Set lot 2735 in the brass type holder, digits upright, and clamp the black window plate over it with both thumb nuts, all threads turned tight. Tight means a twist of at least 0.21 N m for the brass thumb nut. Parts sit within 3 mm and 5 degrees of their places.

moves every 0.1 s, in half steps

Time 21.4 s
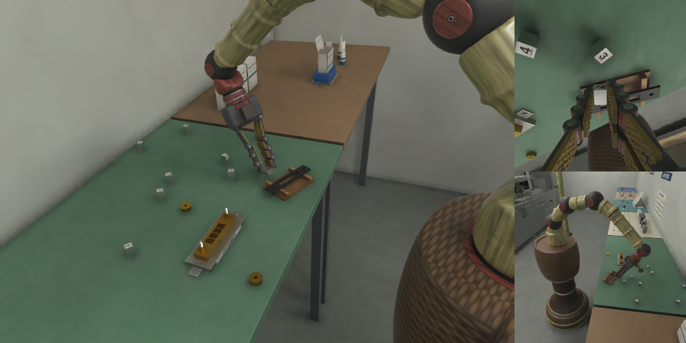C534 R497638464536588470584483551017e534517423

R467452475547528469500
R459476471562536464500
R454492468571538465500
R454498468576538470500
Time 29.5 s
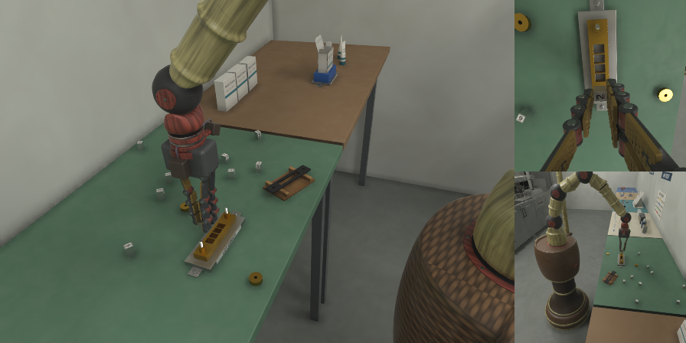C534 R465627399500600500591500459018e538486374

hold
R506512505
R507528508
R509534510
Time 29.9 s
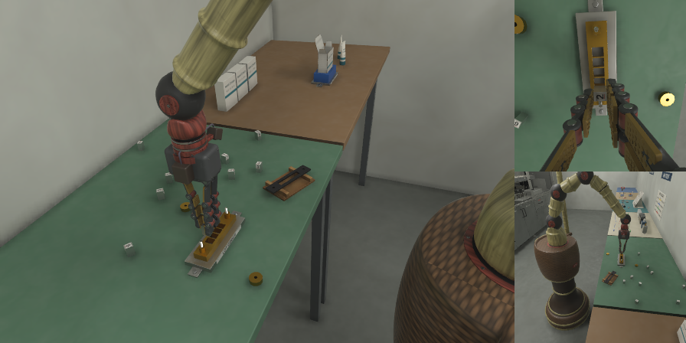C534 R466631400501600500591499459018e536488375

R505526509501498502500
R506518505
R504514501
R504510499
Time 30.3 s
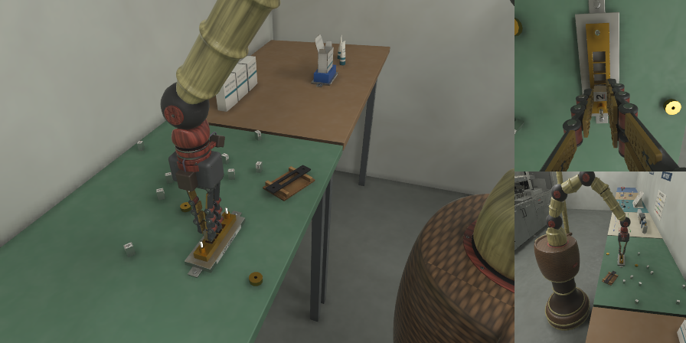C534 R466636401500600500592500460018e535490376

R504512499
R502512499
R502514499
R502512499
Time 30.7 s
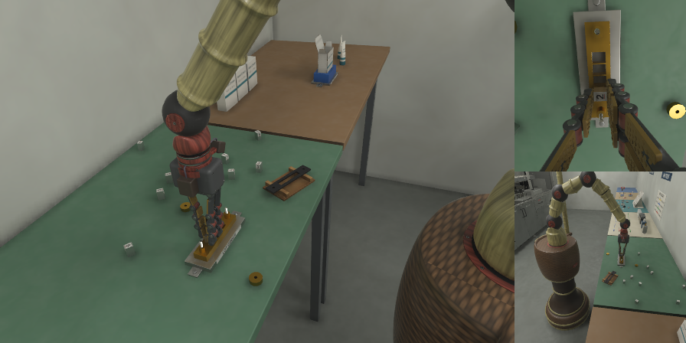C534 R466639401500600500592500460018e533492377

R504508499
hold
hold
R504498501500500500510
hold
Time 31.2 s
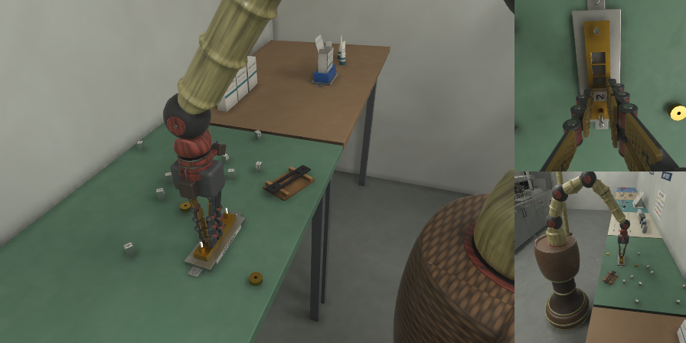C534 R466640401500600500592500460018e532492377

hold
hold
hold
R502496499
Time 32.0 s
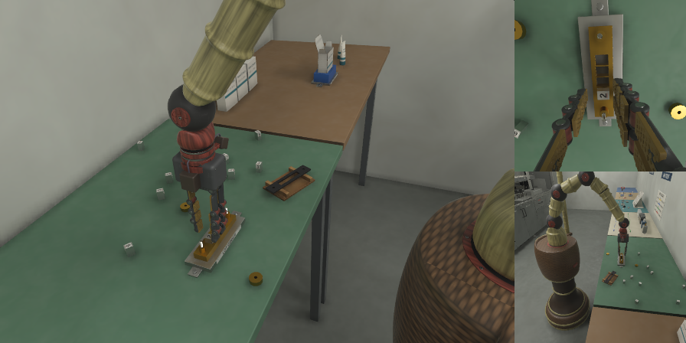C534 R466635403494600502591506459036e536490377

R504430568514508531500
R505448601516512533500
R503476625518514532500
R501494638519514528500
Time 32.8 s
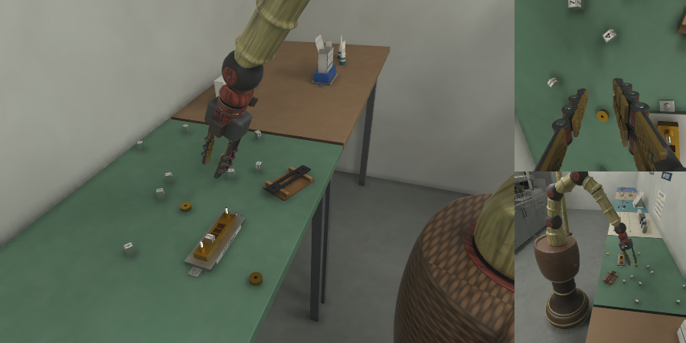C534 R467627453467591524577541450036e549487390

R506498641490510480500
R507500636483508474500
R509504629481506472500
R507516611478506471500
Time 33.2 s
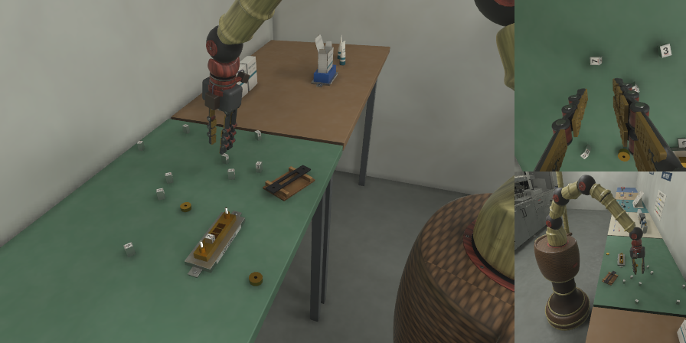C534 R468628480486598513579519442036e542498408

R508530586477504474500
R505536551481502479500
R505530523485502486500
R504514505
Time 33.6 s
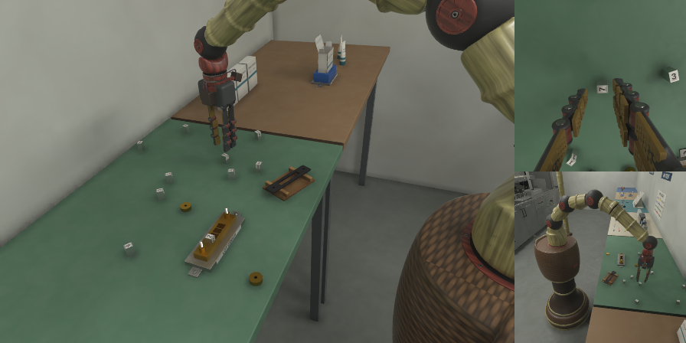C534 R469635490500600499579499439036e534515421

R504502499499500498500
hold
hold
hold
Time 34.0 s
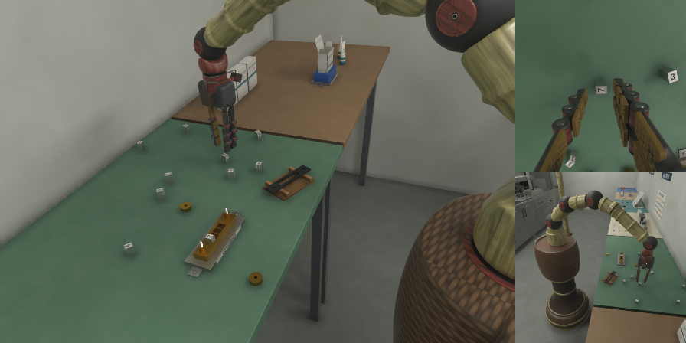C534 R469635490500600500580500439036e534517422

hold
R503496501
R503496501
hold
R502498499
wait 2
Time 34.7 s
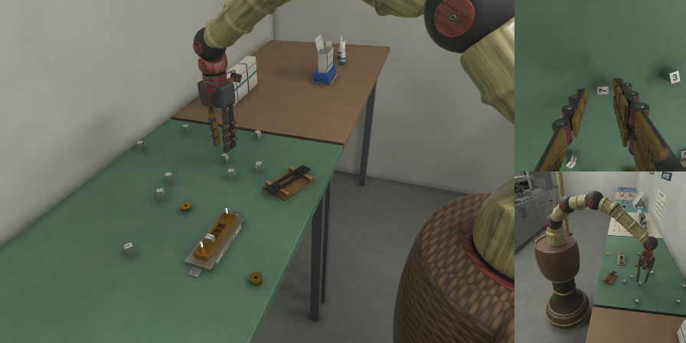C534 R469635490500600500580500439036e534517422

R503510495500500500494
R504524492
R506534492
R503530497501502502500
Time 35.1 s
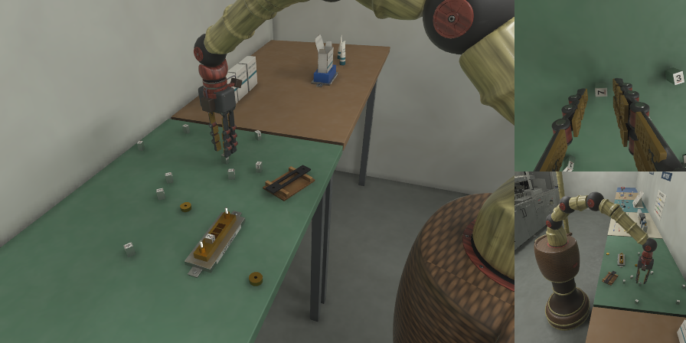C534 R469640489501600500580499439036e533519423

R504522499
R504514501
R504504499500500500494
hold
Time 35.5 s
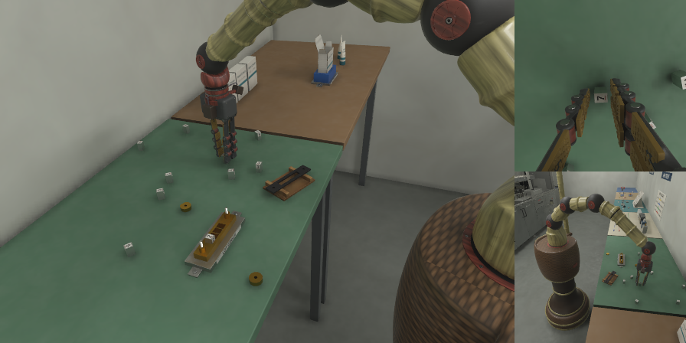C534 R469644489500600500579500439027e532521423

hold
R502496499500500500491
hold
hold
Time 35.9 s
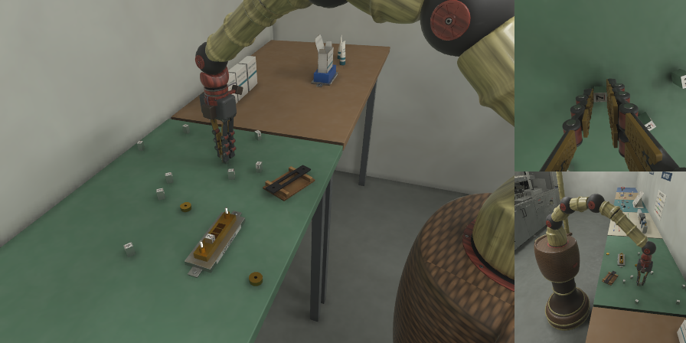C534 R469644489500600500579500439018e532521423

R504496501
hold
R504496499501500502496
hold
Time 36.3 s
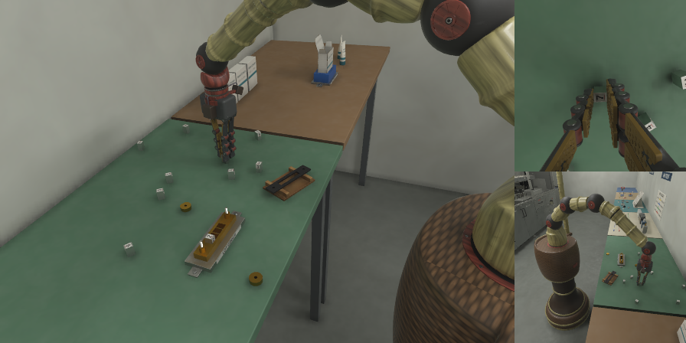C534 R469644489500600500579500439018e532521423

hold
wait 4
R504494499
hold
hold
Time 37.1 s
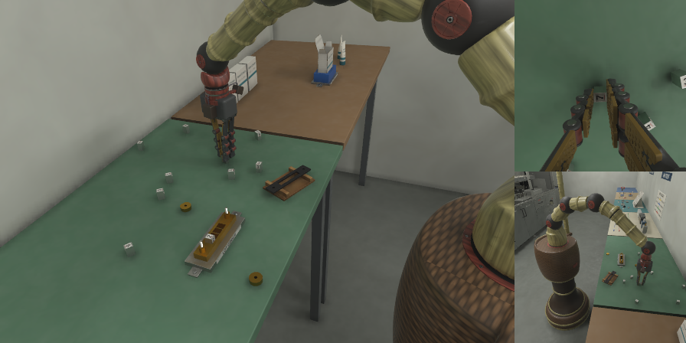C534 R469643489500600500579500439018e533520423

hold
R505476494
R503452484500498500500
R501426458
R503418430499496498500
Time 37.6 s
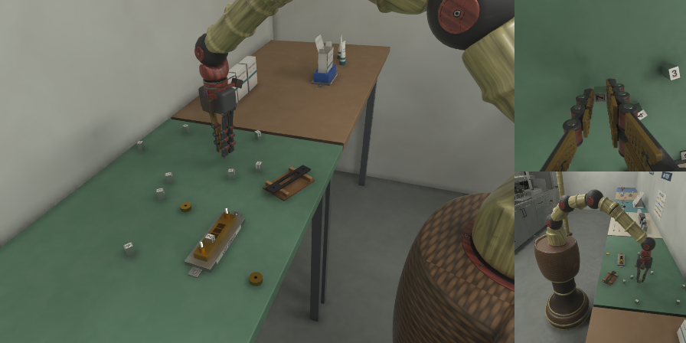C534 R469638487499600500580501439018e534514419

R502428399499494498500
R500452379497494499500
R500480368497492499500
R500492368498492501500
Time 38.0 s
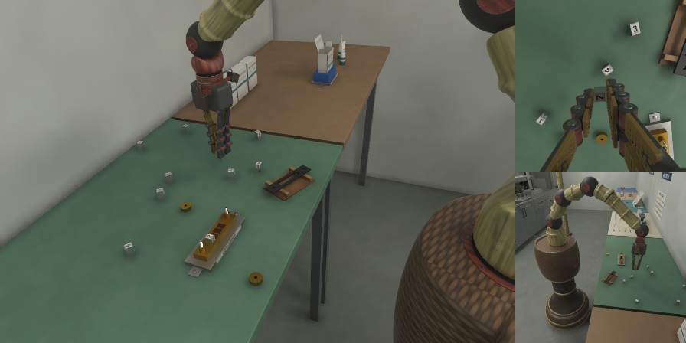C534 R469626463500600501582501443018e537499405

R502498365498490501500
R502496365498490501500
R502496365497488499500
R502498367497486499500
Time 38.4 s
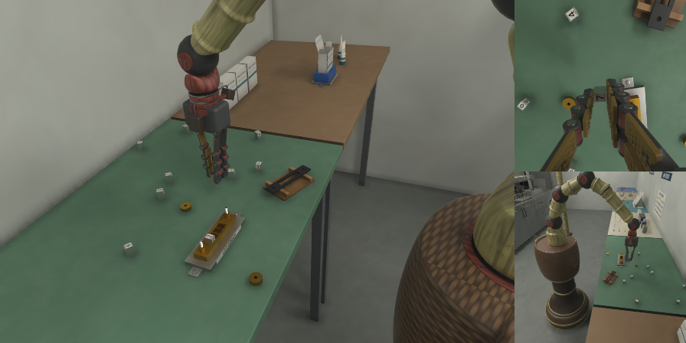C534 R468626439500600501586501448018e539491391

R501500370497486499500
R502502378498486501500
R502514399498488501500
R504526425498492501500
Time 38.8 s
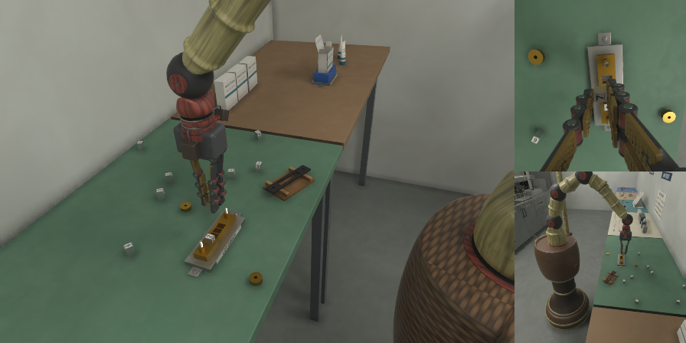C534 R468627411500600501591501458018e539487379

R503528457
R500522481498498501500
R503512495
hold
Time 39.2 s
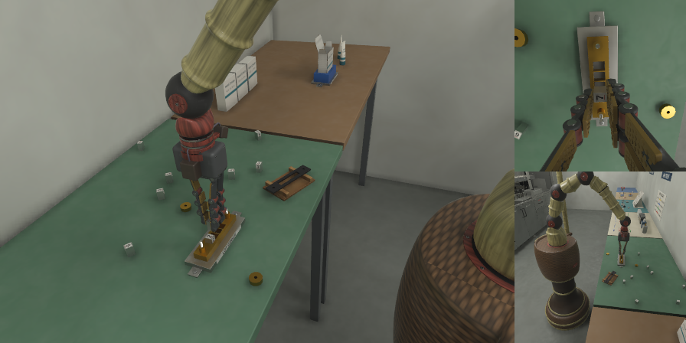C534 R468632405500600500591500460018e537489378

hold
hold
R502504499501500504500
R502512499504500505500
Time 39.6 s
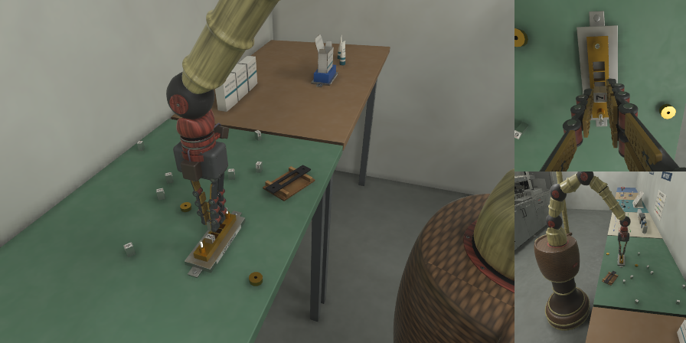C534 R468633405499600500592501460018e537488378

R504514501
R504508501
R504508499
R504510499
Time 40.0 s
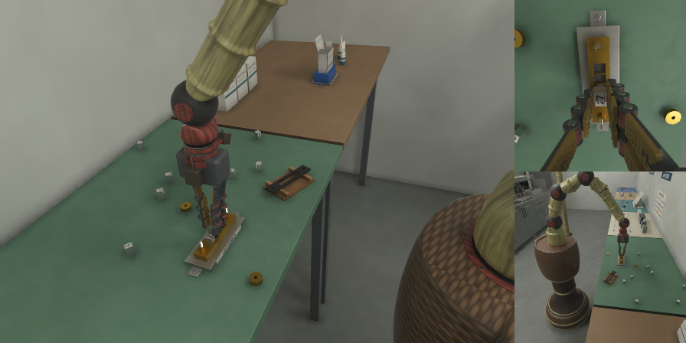C534 R468636405498600501592503460018e536490378

R504510499
R504508499
R504508499
R504508501
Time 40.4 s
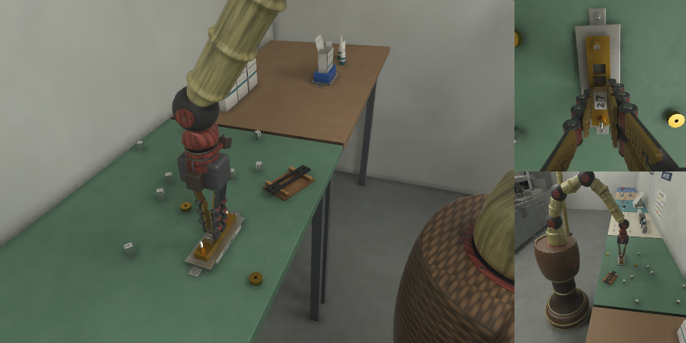C534 R468638405497600501591503460018e535491378

R504508501499500498500
R504506501
R504502499499500498500
hold
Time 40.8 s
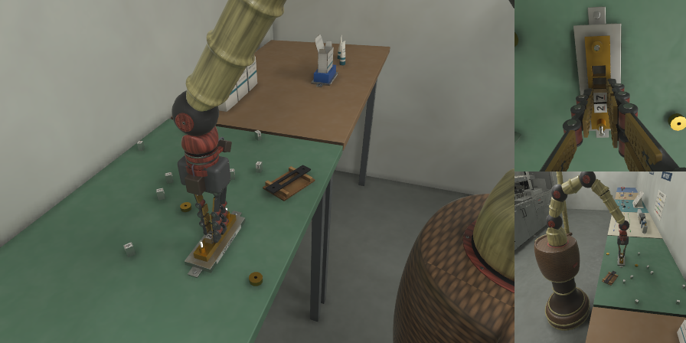C534 R468641405498600501591502460018e534492379

hold
R504496499500500500510
hold
hold
hold
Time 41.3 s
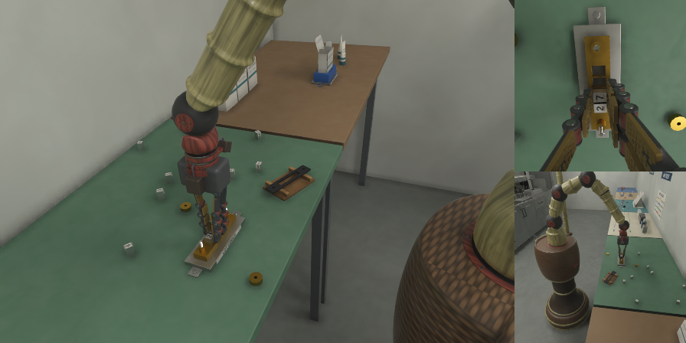C534 R468641405498600501591502460021e534492379

hold
hold
R501492502500500500508
R504476505502502506500
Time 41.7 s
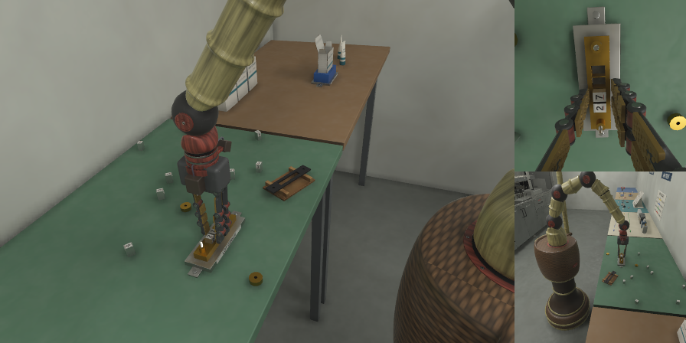C534 R468641405499600501591502460031e534492379

R506456513504508511500
R516436537507522523500
R525430566510540532500
R536446596510558539500
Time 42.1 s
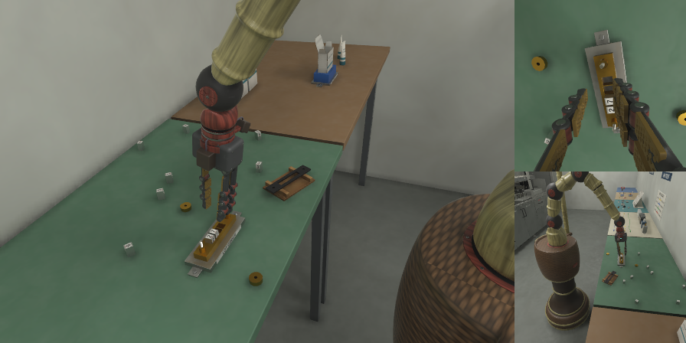C534 R471628414481598509580520443036e546484378

R543472617508572537500
R546492626501576531500
R544498629495578525500
R547498630488578514500
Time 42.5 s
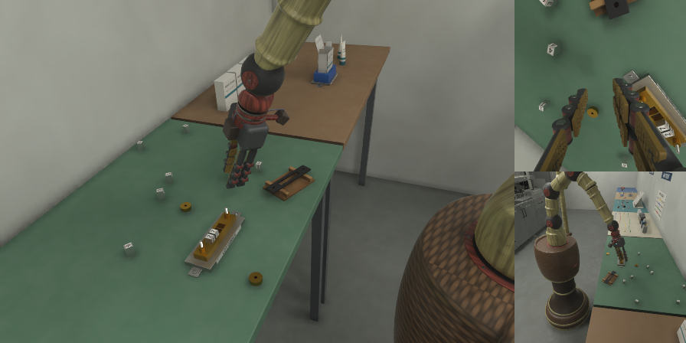C534 R480627439469593521534532412036e555482384

R551498629482576503500
R551498629475576493500
R551506622468574485500
R545520610466568479500
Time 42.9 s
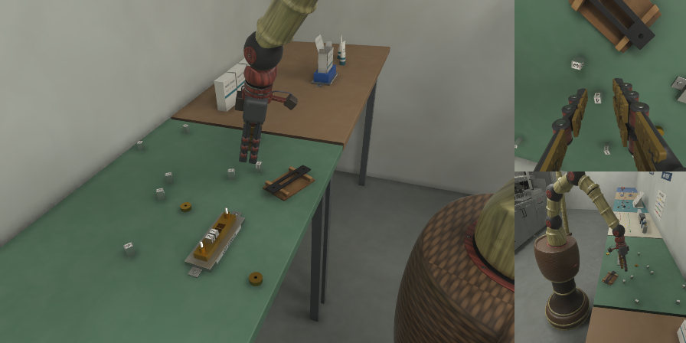C534 R490627465485598515486513402036e554486397

R539534591468556477500
R527536559475538481500
R516528531483520485500
R509514508
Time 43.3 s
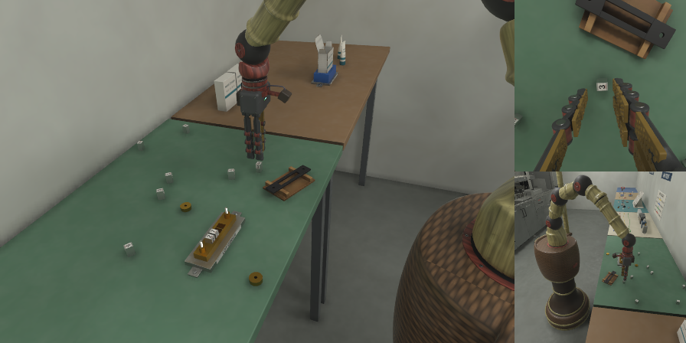C534 R494635476500600500463500407036e549498413

R504502501499502496500
hold
hold
hold
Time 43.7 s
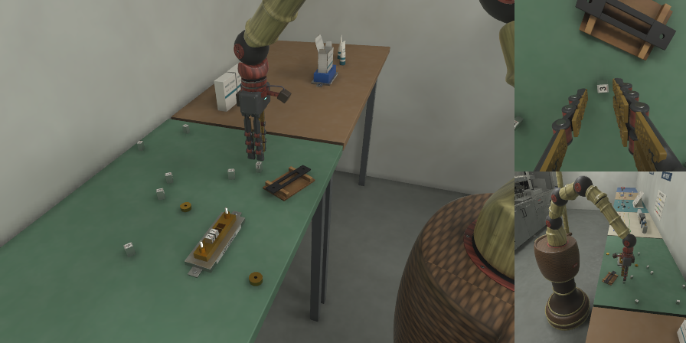C534 R495635476500600500463500407036e548499414

hold
R500498500
hold
R501498497
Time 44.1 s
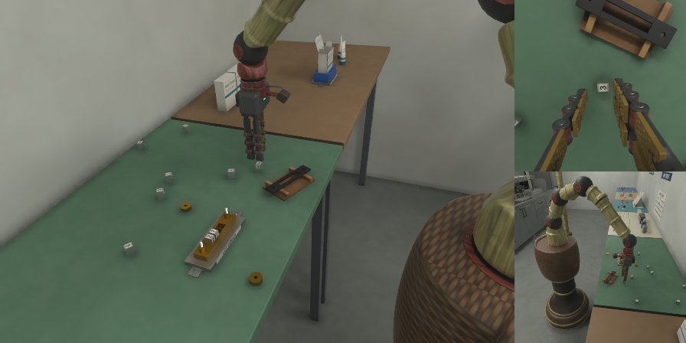C534 R494635476500600500463500407036e548499414

hold
R502498499
hold
R501504497500498500494
R503518495498494501500
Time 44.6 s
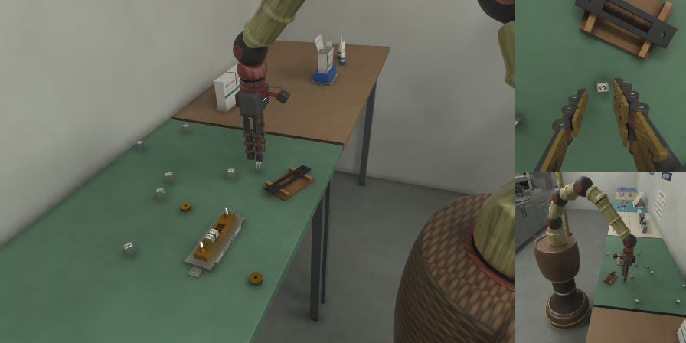C534 R494635476500600500463500407036e547499414

R502530493
R503532495501496502500
R501526497
R504518499500500500494
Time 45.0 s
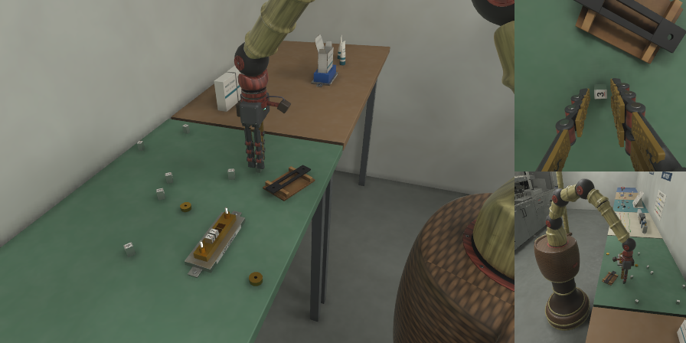C534 R494642475500600500466500406030e546502415

R502508499500500500500
hold
hold
hold
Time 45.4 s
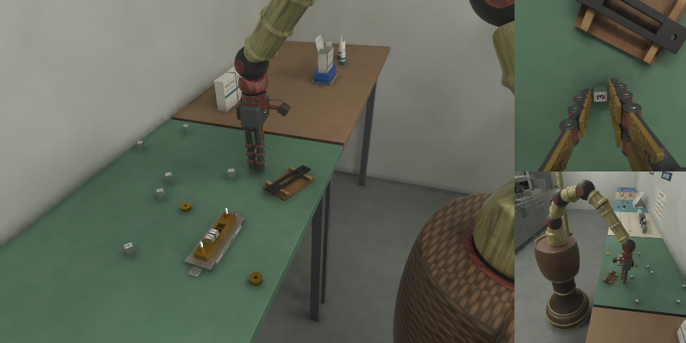C534 R494644475500600500466500406024e545503416

R504496499500500500491
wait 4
R502498499500500500496
hold
hold
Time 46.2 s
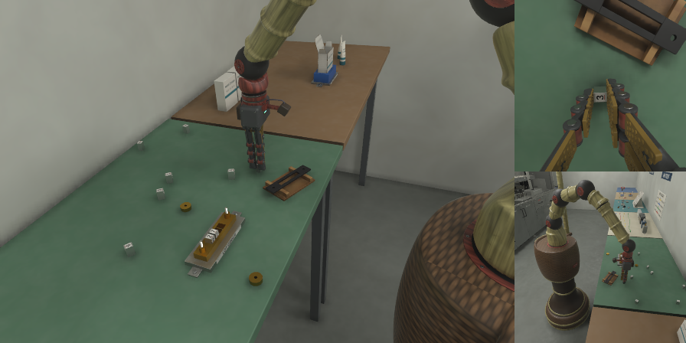C534 R494644475500600500466500406018e545504416

R500472492501494502500
R493446477501486502500
R480416443501464502500
R468410405500442500500
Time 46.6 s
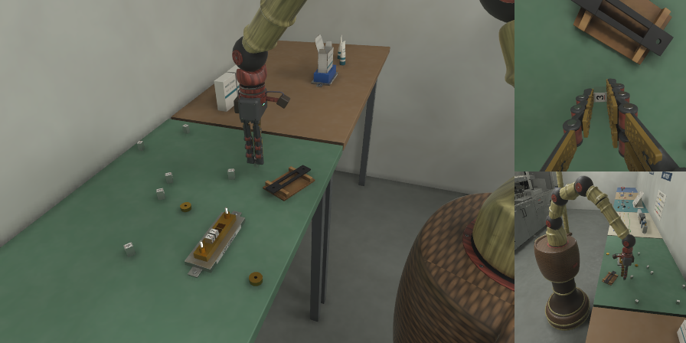C534 R492635470499600500477500403018e547497410

R457432377499424498500
R451464362499416498500
R449492359497410499500
R449496359498408501500
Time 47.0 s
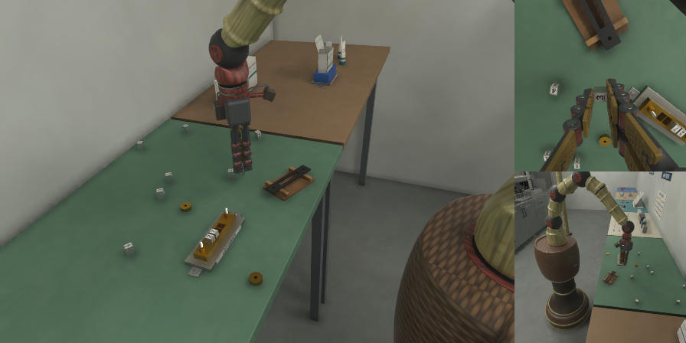C534 R482626444500600501533501406018e546488394

R453500357498406501500
R454500361498408501500
R460512380498420501500
R468524405498436501500
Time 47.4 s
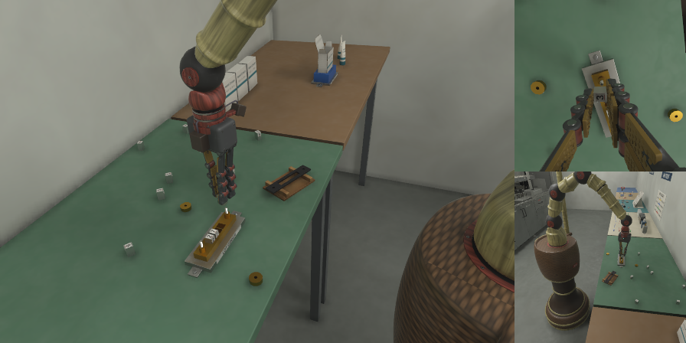C534 R472627417501600501582500443018e541486382

R482532443496462501500
R492528475496482501500
R501516496
hold
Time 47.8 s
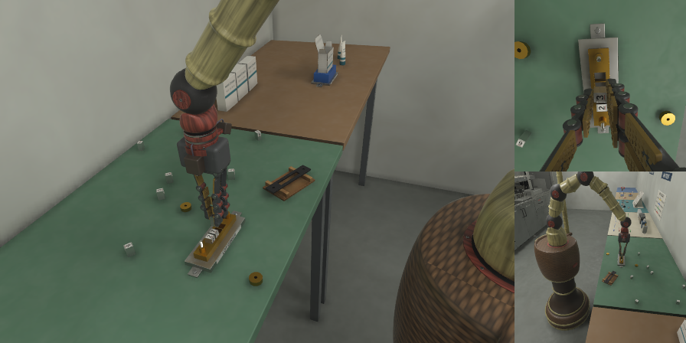C534 R469633409501600499591499459018e538489380

hold
hold
hold
hold
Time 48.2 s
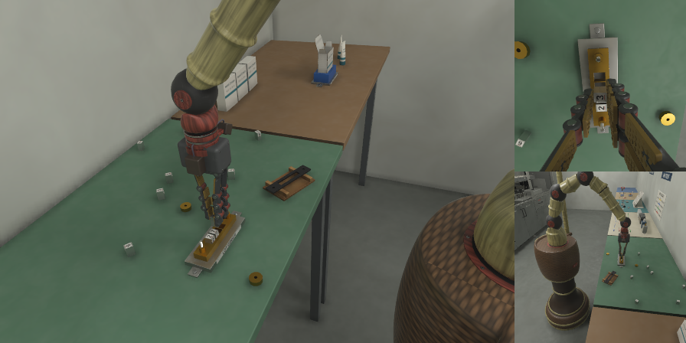C534 R470633409500600500591500459018e538489380

R504504499503500503500
R504512499504500505500
R506514498
R502510499
